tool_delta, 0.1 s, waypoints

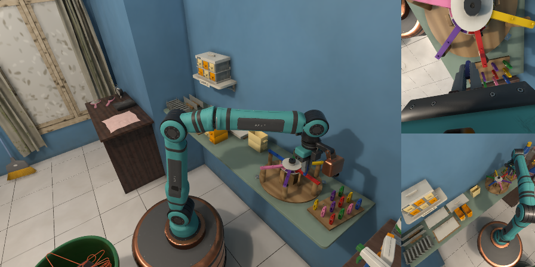R 375 691 709, 0 100 -1, 91 0 42, 9. Base. Camera 1718, -6 55 84, 99 11 0

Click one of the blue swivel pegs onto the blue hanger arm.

R578493495500501503491 B500499500
